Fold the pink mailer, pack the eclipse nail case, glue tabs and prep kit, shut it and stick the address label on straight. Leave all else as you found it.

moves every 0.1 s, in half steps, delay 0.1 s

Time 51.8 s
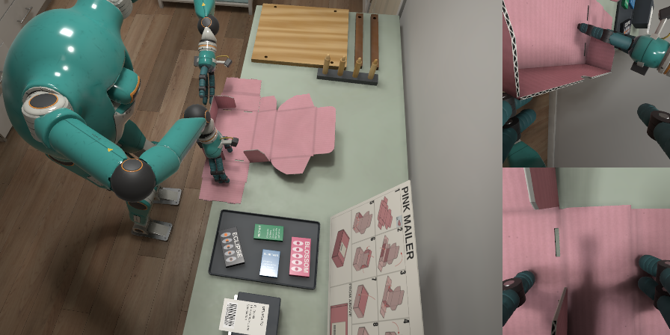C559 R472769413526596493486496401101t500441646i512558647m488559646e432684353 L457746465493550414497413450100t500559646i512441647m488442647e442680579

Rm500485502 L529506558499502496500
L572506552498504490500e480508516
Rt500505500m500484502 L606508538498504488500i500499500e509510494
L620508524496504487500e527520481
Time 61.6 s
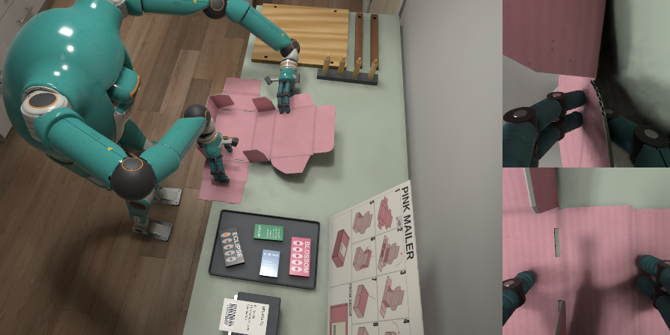C559 R472769413525596492486496401100t500441645i512558647m488558647e432683353 L523763462490528405535591523000t500506645i512492646m488491646e467707532

L484472503496504466500
L480470503497504460500
L474470505498506456500
L468470504500508451500
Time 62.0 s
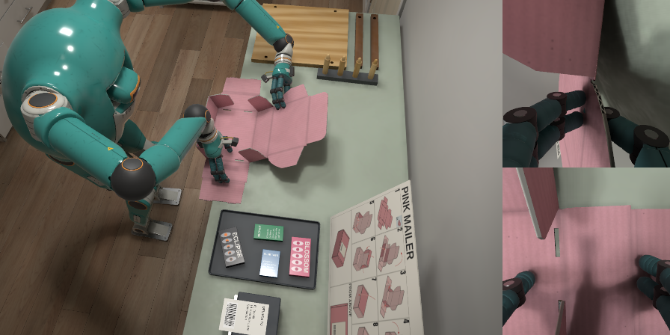C559 R472769413525596492486496401100t500441645i512558647m488558647e432683353 L519756463496528404561577520000t500506645i512492646m488491646e466697544

L464472504499506449500e481458556
L460476505499506447500
L456482504501506449500
L456486504502504451500
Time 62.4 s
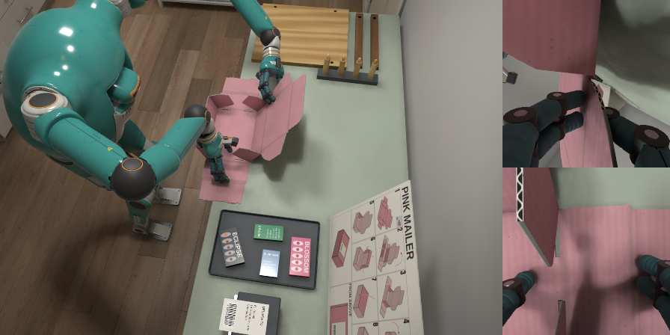C559 R472769413525596492487496401100t500441645i512558647m488558647e432683353 L511750464504528404587546517000t500507645i512492646m488492645e460690557

L456492504502504453500
L458498503503504457500m500518492
L464502502502502463500
L470506501501500471500
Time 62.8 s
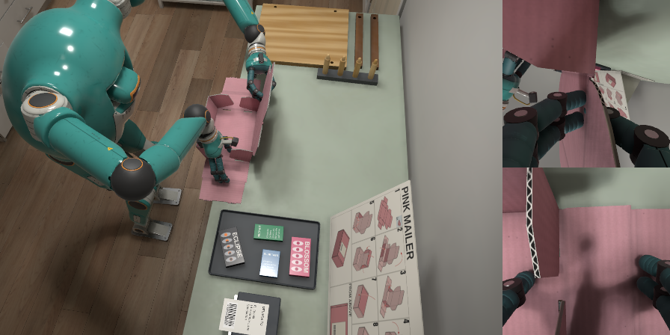C559 R472769413525596492487496401100t500441645i512558647m488558647e432683353 L503747466511525404598515516000t500507645i512493646m488492645e454691568

L482508499502500486500
hold
Rm500485502 L499510496502500502500
hold
R500518498
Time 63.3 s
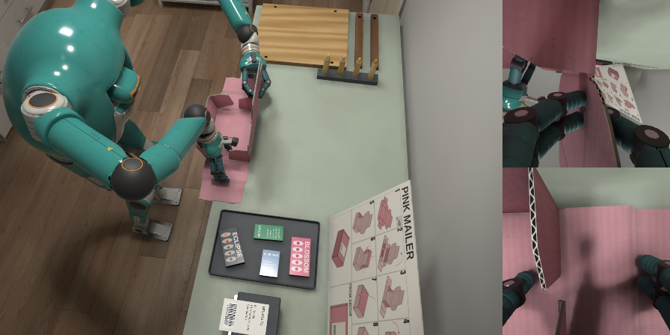C559 R472769413525596492487496401100t500441645i512558647m488558647e432683353 L500747466513524404599507515000t500507645i512493646m488492645e452693570

R496496499
R492466499
R488424502t500500501m500493501e482450489
R484404503502502500500t500496499m500509499e478438492 Li500522488m500515494
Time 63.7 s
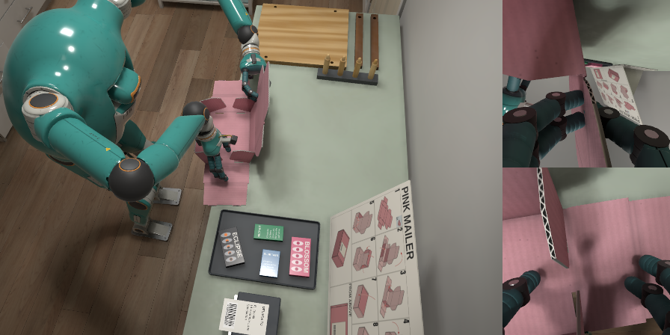C559 R470758413525596493486497401089t500445647i512558647m488545649e430678352 L500747465513525404598508515000t500506645i512491646m488493645e452693570

R488438502t500495499m500513498
R496482501
Rm500506499
hold
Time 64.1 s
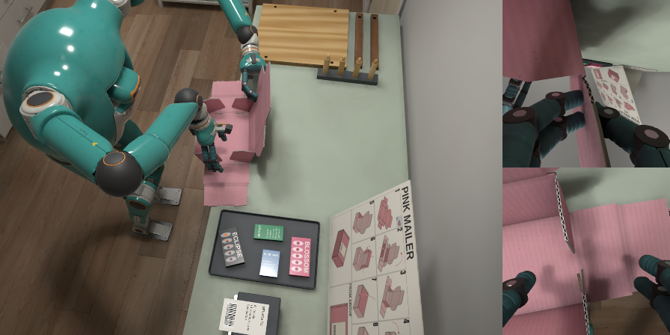C559 R469753413525597493485497401099t500441646i512558647m488557647e428673351 L500748465513525404598508516000t500506645i512491646m488493645e452693570

R500502500
Rm500501500
hold
R498502500
hold
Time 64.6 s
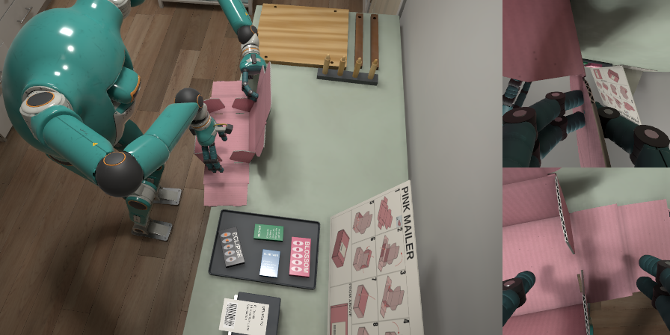C559 R469753413525597493485497401100t500441646i512558647m488558647e428673351 L500748465513525404598508516000t500506645i512491646m488493645e452693570

hold
R500502500
hold
R492492489511510504500t500509500i500491500m500492500 Lt500473483i500523487m500514494
R476472466529528513500t500512500i500488500m500489500
R464472447544540521500i500488500m500489500
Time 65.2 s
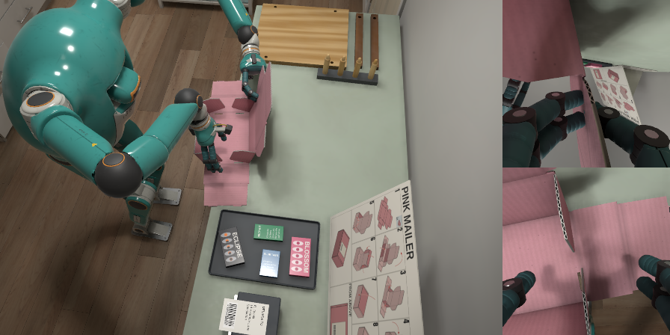C559 R468751411522598498479502402091t500446646i512554647m488554647e422673345 L500748466513525404598509516000t500506645i512491646m488493645e452693570

R461494440551546524500t500506500i500488500m500489500
R461512440553550525500t500504500i500488500m500489500
R462518444553550525500t500504500i500495500m500489500
R463522450553550523500t500506500i500495500m500495500
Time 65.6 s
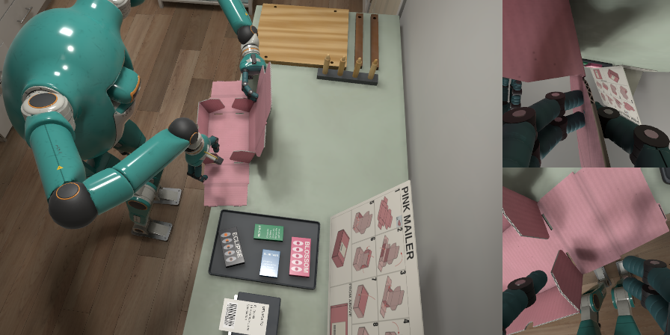C559 R458750399509595530443529423069t500454646i512539647m488540647e399676330 L500748465513525404598509516000t500506645i512491646m488493645e452693570

R460528456553550523500t500508500i500496500m500496500
R459532463553550525500t500502500i500497500m500497500
R456536471551550525500t500511498i500490498m500489498
R455542477551548525500t500502500i500498500m500498500
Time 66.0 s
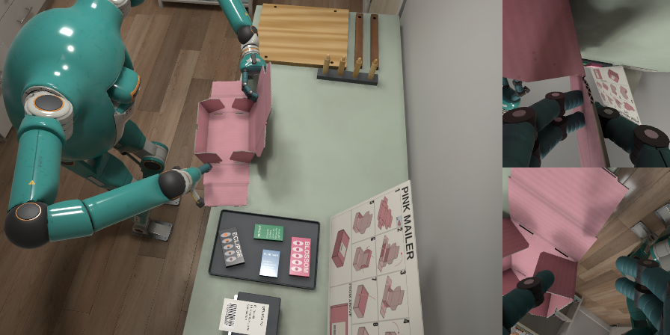C559 R449756392510578562414538466058t500460646i512536647m488535647e382678324 L500748465513525404598509516000t500506645i512491646m488493645e452693570

R454544480553548525500t500512498i500492499m500493499
R452544484553550523500t500499501i500504501m500505501
R455544488549548524500
R462538491542542521500
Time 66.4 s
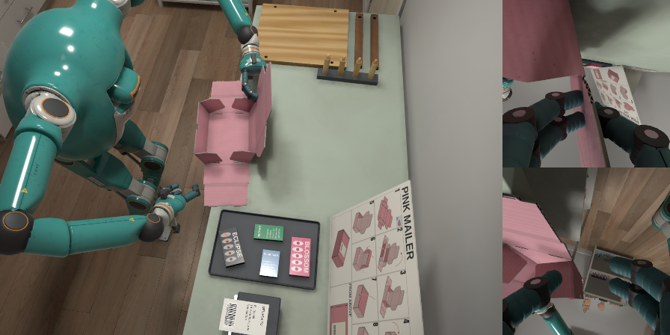C559 R439764388525553581404525514047t500467645i512531646m488531647e374682323 L500748465513525404598509516000t500506645i512491646m488493645e452693570

R468530493535534514500
R479520496524522510500
R491508497511510504500
hold
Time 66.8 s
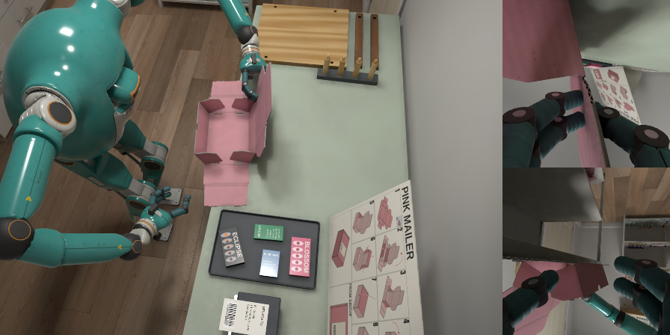C559 R434769387539537584408509539053t500464646i512535647m488535647e372686322 L500748465513525404598509516000t500506645i512491646m488493645e452693570

R500500502 Li500524487m500513495
hold
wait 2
R500498502
hold
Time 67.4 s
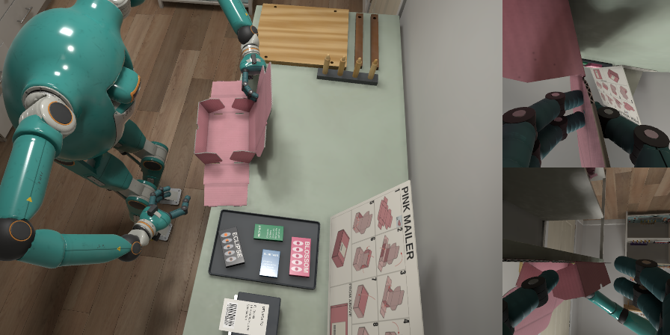C559 R434769387539537584408509539053t500464646i512535647m488535647e372686322 L500748465513525404598509516000t500506645i512491646m488493646e452693570

hold
hold
L498500500501502494500
L496500501500504490500
L492498499500506486500
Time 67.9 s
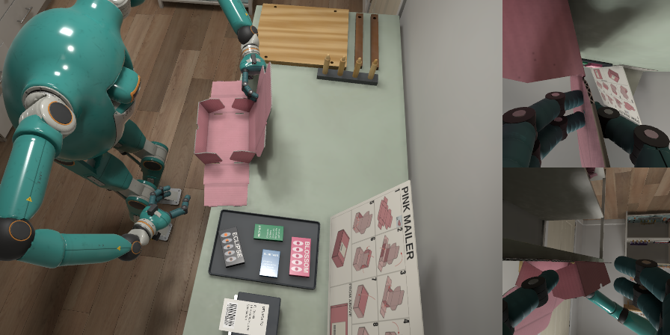C559 R434769387539537584408509539053t500464646i512535647m488535647e372686322 L500748466513524404599506515000t500506645i512491646m488493645e452693570

L490498500499508484500
L488500500499510482500
L490502500500510480500i500525486m500512495
L490504500500508480500
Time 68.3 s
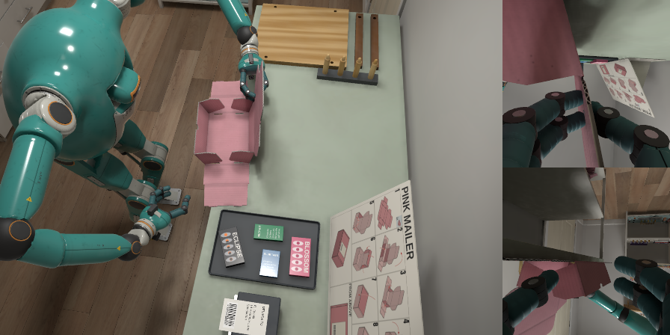C559 R434769387539537584408509539053t500464646i512535647m488535647e372686322 L498747465509522403599494508000t500506645i512491646m488494646e451695571

L490504500499508482500
L490506500500508486500e500502500
L492508501500506488500e502500498
L496508501
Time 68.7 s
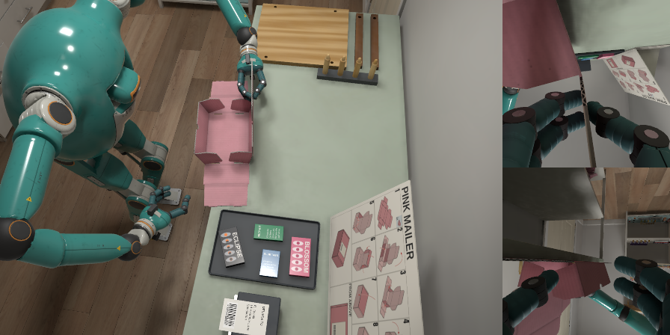C559 R434769387539537584408509539053t500464646i512535647m488535647e372686322 L496747465506519402598482503000t500506645i512491646m488494646e451696571

L498508500502500498500
hold
hold
R516520487500490500500e524514500
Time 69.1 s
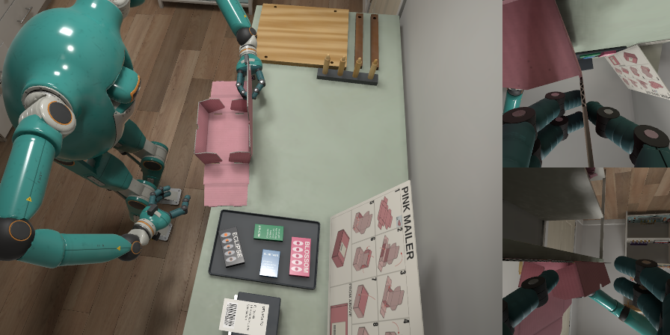C559 R434769387539537584408509539053t500464646i512535647m488535647e372686322 L495747465506519402598480502000t500506645i512491646m488494646e451696571

R533538478500482500500
R549538481500482500500
R555528488500486500500
R552500497497490496500
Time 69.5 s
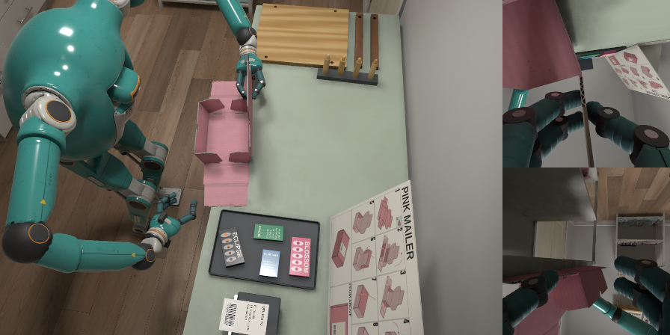C559 R442776384529537588404509528054t500464646i512535647m488535647e383695323 L495747465506519402598480502000t500506645i512491646m488494646e451696572

R545472504492492491500
R531440513482486481500
R518418521474478468500
R513410536469472463500
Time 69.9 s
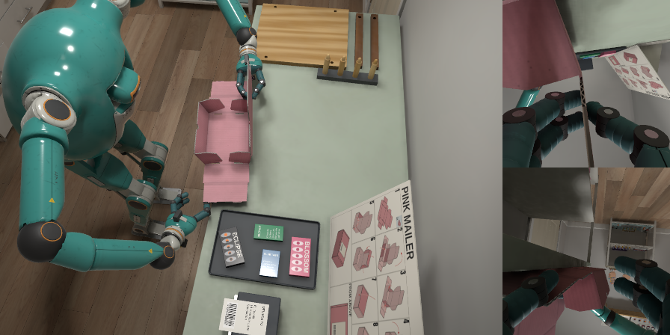C559 R450768385524542587404521517053t500464646i512535647m488535647e383688323 L495747465506519402598480502000t500506645i512491646m488494646e451696571

R514414554469468461500
R517428572468466459500t500499500
R521446582469464461500
R524464577467462463500e549484512 Le500504500
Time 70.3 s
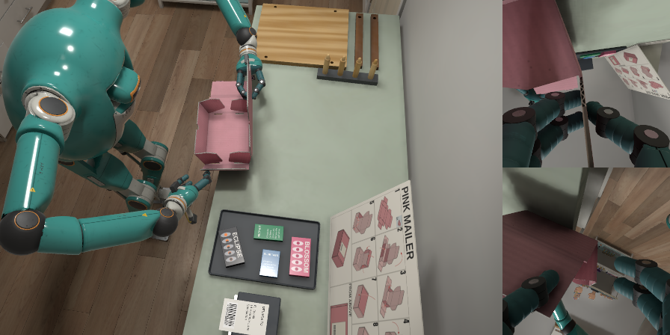C559 R452752398519556581415550485053t500465646i512535647m488535647e384680324 L495747465506519402598480502000t500506645i512491646m488494646e451696571

R528480564465462465500e562486516 Li500526485m500511496
R532490545462460468500t500498500e566484519
R536496530458460469500
R537496526454460468500
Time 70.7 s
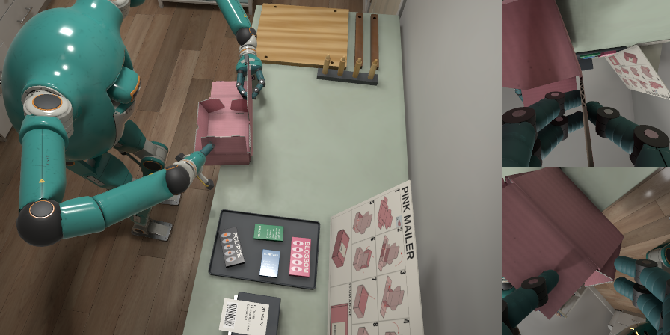C559 R458748410513573568440560447054t500464646i512535647m488535647e398677329 L495747465506519402598480502000t500506645i512491646m488494646e451696572

R535496526454460468500
R531502527454462470500t500498500
R525506526452462468500
R519514525450464468500t500497500
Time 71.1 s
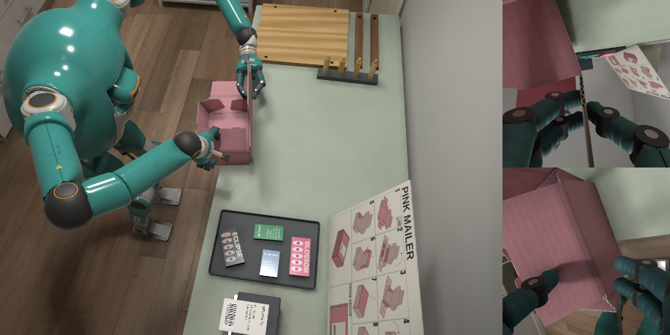C559 R466748415516588544476546415053t500465645i512535647m488535647e411672337 L495747465506519402598480502000t500506645i512491646m488494646e451696572

R517520525452468468500
R512532524462476468500 L502508500502500502500
R508538521475486472500 L504506499503500504500
R502530512487494484500 L506506499503500506500
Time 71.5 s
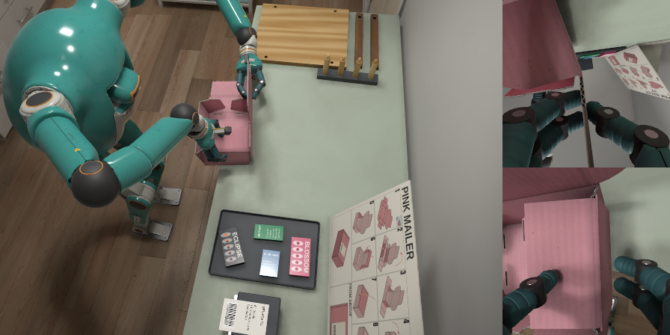C559 R470752419533592520505520402055t500463645i512535647m488535647e422671345 L495747466506519402598481502000t500506645i512491646m488494646e451696571

L506506501501500506500
Rt500498501 L506504501501500506500
L506504499
L504504499502500502500
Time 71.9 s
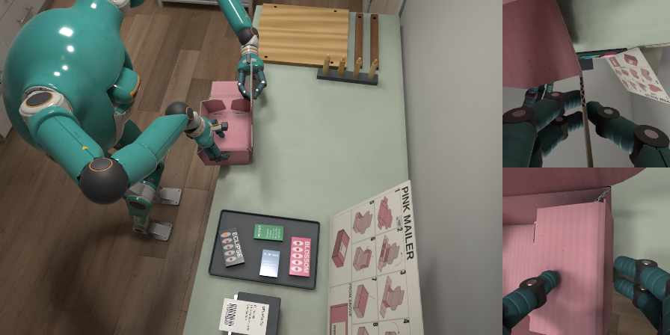C559 R470753420538591519508517402054t500464644i512535647m488535647e422671345 L496747465505519402599485502000t500506645i512491646m488494646e452696570

Rt500497502
hold
hold
hold
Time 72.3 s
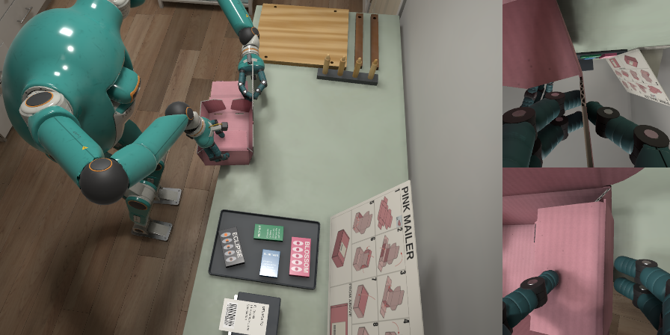C559 R470753420538591519508518402053t500465645i512535647m488535647e422671345 L496747465504519402599486502000t500506645i512491646m488494646e452696570

Lt500481489i500517492m500510496
Lt500489494i500512495m500505498
Rt500496501 Lt500501500i500499500m500499500
Lt500501500i500499500m500498500
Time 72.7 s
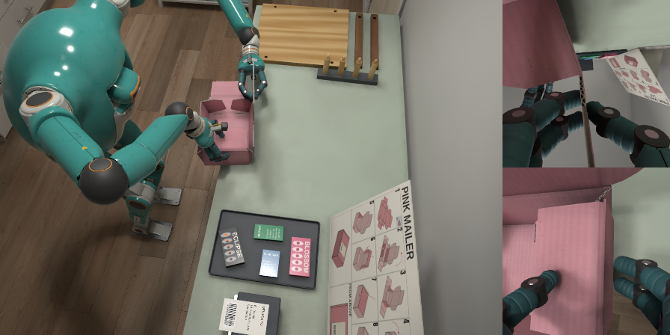C559 R470753420538591519508518402053t500465645i512535647m488535647e422671345 L496747466505520402599486502000t500508645i512490647m488494646e452696570

L502502500t500502500i500497500m500496500
Lt500502499i500497499m500495500
Lt500508499i500492499m500490500
Rt500497501 Lt500517499i500487500m500483501
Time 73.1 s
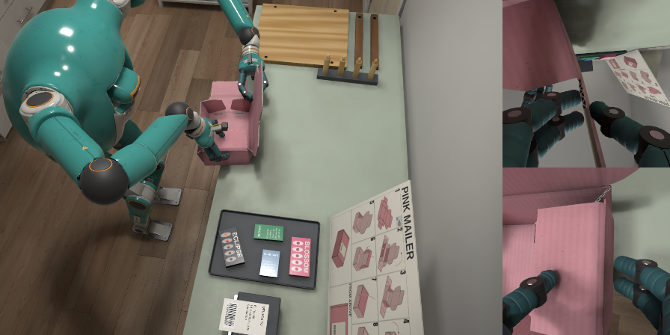C559 R470753421538591519508518402055t500463646i512535647m488535647e422671345 L497747466505520402599486502009t500513645i512486646m488488646e452696570

Lt500525499i500480501m500478501
Rt500499501 Lt500526500i500475501m500474501
Lt500527500i500477502m500472500
Rt500500501 Lt500526500i500471499m500471499
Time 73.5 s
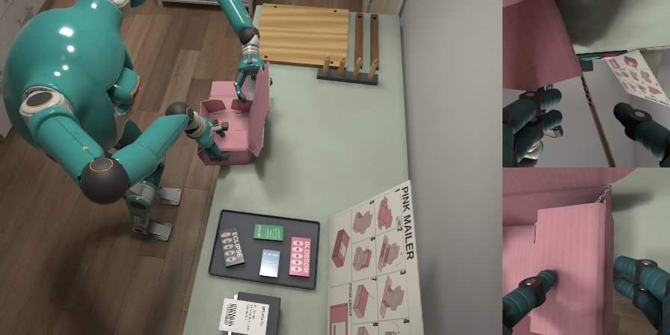C559 R470753420538591519507517402056t500462646i512535647m488535647e422671345 L497747465505520402599486502074t500547645i512457648m488456648e452695570

Lt500527500i500469499m500473499
Rt500501500 Lt500525499i500472496m500472497
Lt500525494i500474492m500472492
Rt500501500 Lt500523489i500473487m500473487
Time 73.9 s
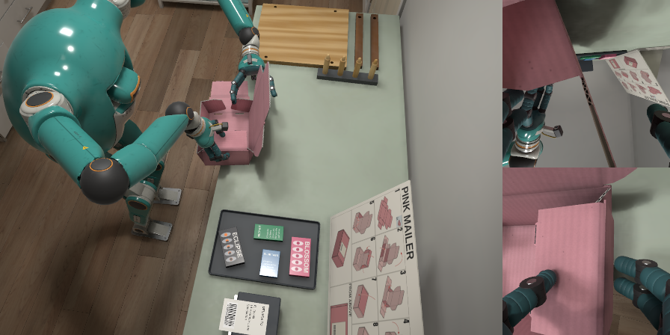C559 R470753421538591519507518402056t500462646i512535647m488535647e422671346 L497747465505520402599486502126t500576644i512426645m488425645e452695570

Rt500501500 Lt500524484i500473485m500477487
Rt500502500 Lt500519485i500480487m500483489
Lt500512490m500489492
Lt500506495m500493496
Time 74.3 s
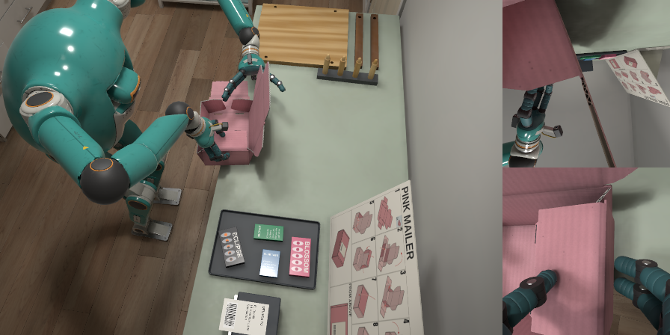C559 R471753421538591519508518402055t500463646i512535647m488535647e422671346 L497747466505520402599486502126t500600628i512399630m488402631e452695570

Rt500502500 Lt500502498m500496497
L498506511504500501500
Rt500503500 L489516532511500504500
L477528555519502507500
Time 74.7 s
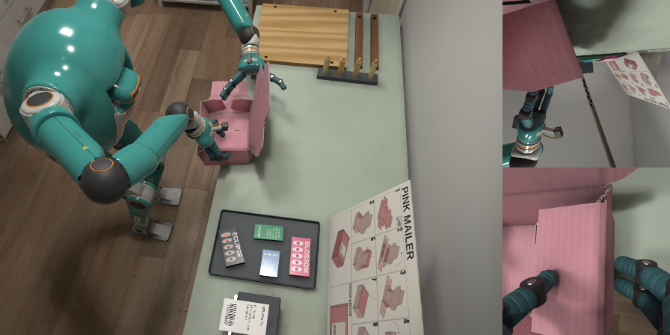C559 R471753421538591519508518402055t500463646i512535647m488535647e422671346 L496749469504524403599487501126t500602626i512400630m488399629e451694572

L457540568532504511500
Rt500503499 L437548560543504513500e480434516
L420552528545504514500e495438497
Re505498503 L423546491537504512500e512456478
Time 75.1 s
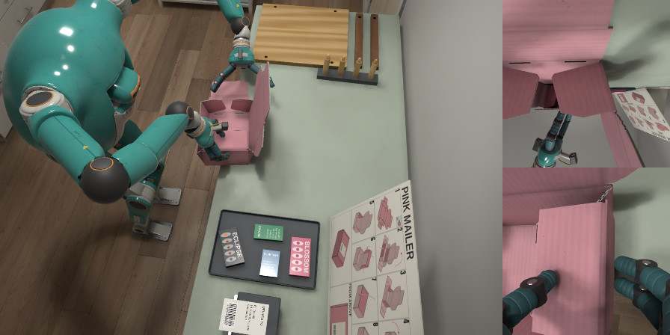C559 R471753421538591519508517402055t500463645i512535647m488535647e423671346 L482759480499550413600496496126t500602626i512400630m488399630e447682575

Rt500503500 L448536460521504506500
L476522443511502502500
L490518443
L498508454
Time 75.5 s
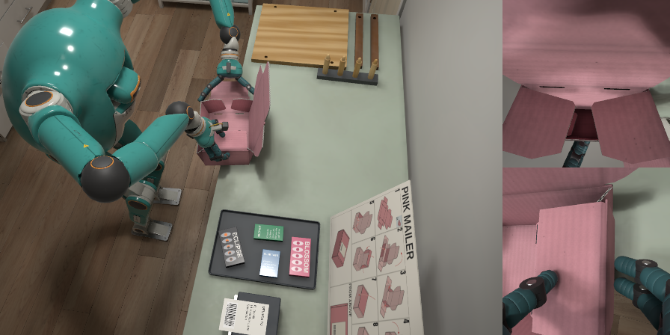C559 R471754421538591519508517402055t500463645i512535647m488535647e423670346 L475766470496559419600500495126t500602626i512400630m488399630e453681567

L500504478
Rt500504501
hold
hold
R497514494
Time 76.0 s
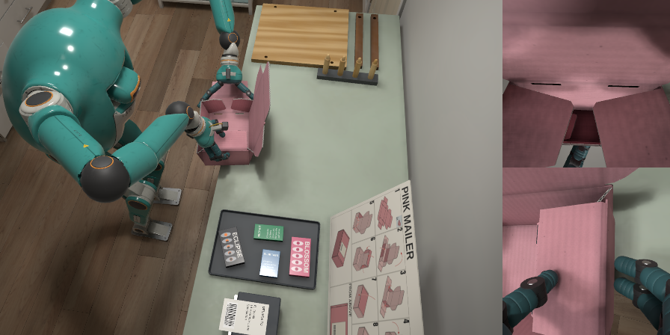C559 R470753421538591519508517402054t500464646i512535647m488535647e423670346 L475766467496559419600500495126t500602626i512400630m488399630e454682566

Lt500497503i500504503m500504503
R497512496 Lt500488510i500513508m500513508
R500508500 L502500502t500488510i500513508m500513508
R502506502t500503499 L503498504t500487510i500511507m500511507
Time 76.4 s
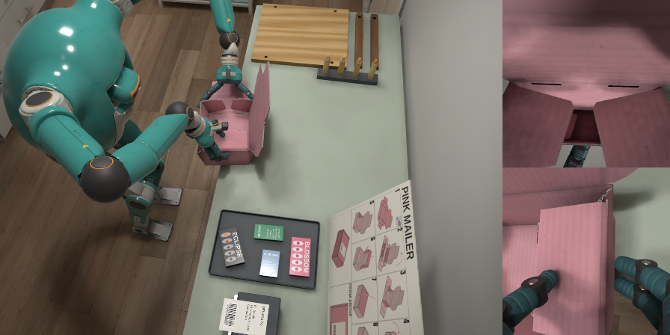C559 R470753421538591519508517402053t500465646i512535647m488535647e423670346 L475766467496559419600500495126t500596632i512407635m488406634e454682566

R502506502498500502500 L503496504t500488509i500511507m500496497
R500506500 L501498504t500501499i500512507
Rt500499500 L498498502t500497502i500502501m500507504
R498506498 Lt500486506i500507502m500517509
